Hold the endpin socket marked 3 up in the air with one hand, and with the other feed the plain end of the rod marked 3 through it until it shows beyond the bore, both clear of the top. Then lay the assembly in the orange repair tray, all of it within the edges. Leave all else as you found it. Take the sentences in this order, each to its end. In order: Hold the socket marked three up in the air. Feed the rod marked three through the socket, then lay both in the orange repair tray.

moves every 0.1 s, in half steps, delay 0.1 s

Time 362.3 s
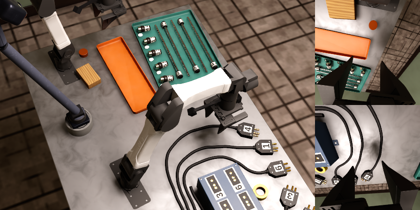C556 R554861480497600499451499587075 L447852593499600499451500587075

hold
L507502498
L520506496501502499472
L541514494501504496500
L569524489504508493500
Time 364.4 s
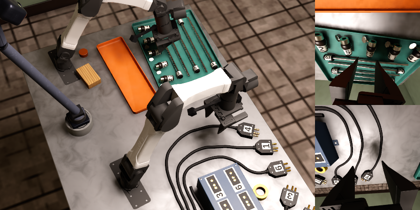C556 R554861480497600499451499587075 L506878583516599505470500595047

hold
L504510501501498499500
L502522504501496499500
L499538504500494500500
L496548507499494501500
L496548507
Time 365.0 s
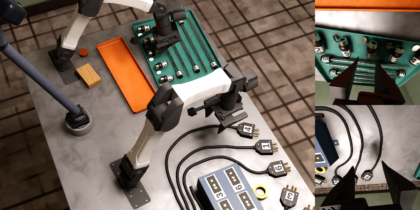C556 R554861480497600499451499587075 L506883584517598506467500594047

L495544506
L496532502
L496524502
hold
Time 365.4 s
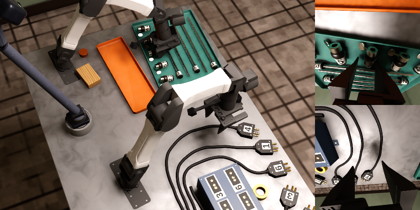C556 R554861480497600499451499587075 L505889585517598506467500594047

hold
hold
L499506501501498501460
L499506501501498501460
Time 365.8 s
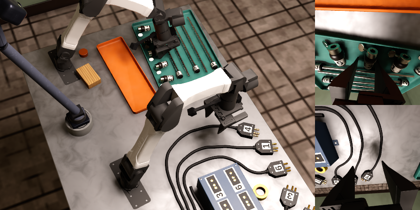C556 R554861480497600499451499587075 L505889584517598506467500594040

L497506503499498501460
L497506503499498501500
L499506499
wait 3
R498502509501496499500 L499494501
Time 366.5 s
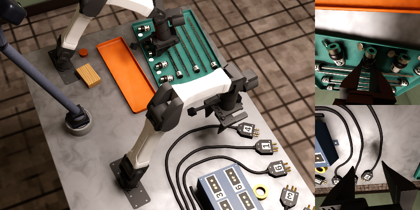C556 R554861480497600499451499587075 L505889585517598506466500594022

R493502520503492497500 L496480502499496501500
R484508539504482493500 L494454500500490500500
R473510559507474490500 L490434502501480499500
R466512574508466485500 L473432503504470496500
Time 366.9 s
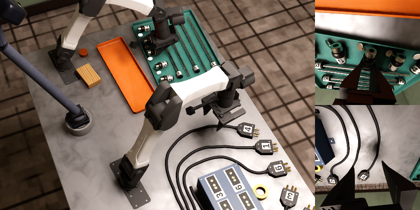C556 R551862487500600501443499582075 L503884585515599507461499592022

R463512580509462484500 L452444505504460496500
R463512583509460484500 L435460503506456497500
R463512585509460484460 L426474501504454498500
R464514588509460484460 L423484498504456498500
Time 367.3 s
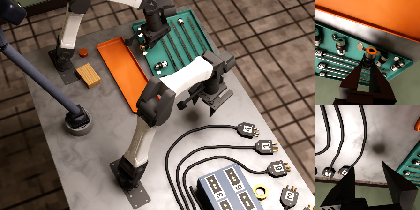C556 R545865502509599508425502566062 L493876585514598514438498579022

R462514590509458484468 L422488497504456498500
R462514593510458482500 L422486500504454498500
R462516593509458484500 L422484503504454498500
R462520590508460485500 L419484503504454498500
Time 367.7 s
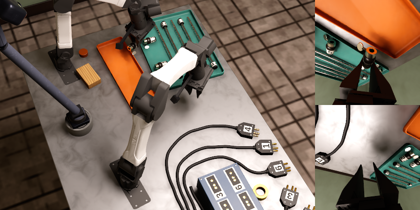C556 R538867519516597519410507544030 L479874585511598519418497558022

R464522588508460485500 L416482500504454498500
R462520590509460484500 L418484496504454498500
R461514591510460482500 L426486493504456498500
R461510597510458482500 L443492494503456500500
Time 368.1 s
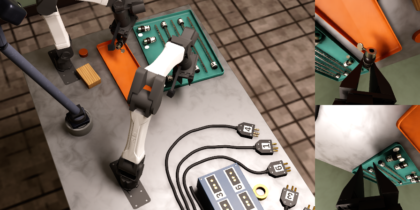C556 R530871535519594529403514520030 L465871585505597524405497532022

R463510601510458482500 L462492498503456500500
R464514597510458482500 L477494501504454498500
R462518590509460484500 L482496502504454498500
R461518588509460484500 L483496501504454498500
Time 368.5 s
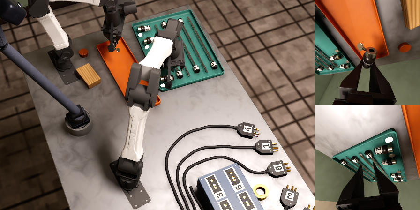C556 R523873553520590540403523495030 L460870584499596527400498504022

R462516593509460484500 L484496499504456498500
R466516591509462484500 L484496499506454500500
R472520588508468485500 L484496499506454500500
R477524576507476490500 L487496499503458500500
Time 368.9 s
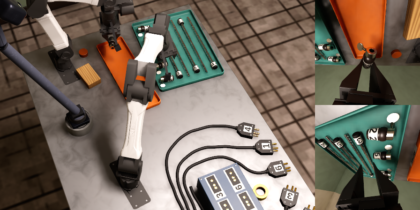C556 R517876569517585549409533475030 L457869584491596528403498475022

R484526566504482493500 L489496501503462497500
R488520546503488494500 L490496499503470497500
R492514530501492496500 L493498499504476498500
R494508516501494499500 L494500500503482500500
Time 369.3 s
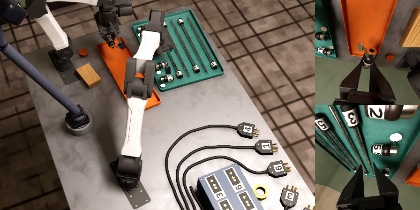C556 R515879578516584552413537468030 L455869584486595527411500455022

L496500499500488500500
L496500499500494500500
hold
hold
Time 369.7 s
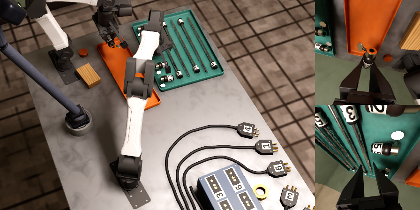C556 R515879579516583553413537467030 L455869584485595527413500451022

hold
R502512504
R507520507
R507532507
R513540504
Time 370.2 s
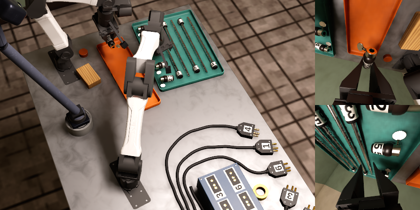C556 R516882580515583553413537467030 L455869584485595527413500451022

R516544501
R516540501
R511534502
R507526504500500500487
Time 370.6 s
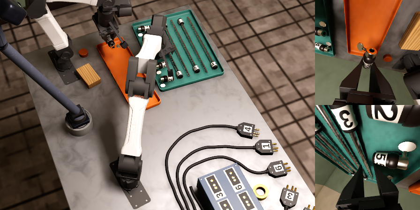C556 R518888580516583553413537467030 L455869584485595527413500451022

R504522501
R501526499
R501526496
hold
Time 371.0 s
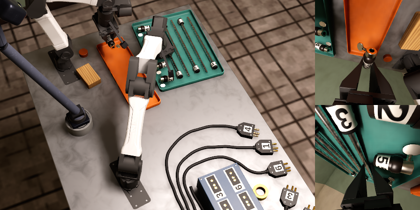C556 R518888581516582555414539468017 L455869584485595527413500451022

R501522493496500502483
hold
R497526492
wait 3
R502480507503500500500
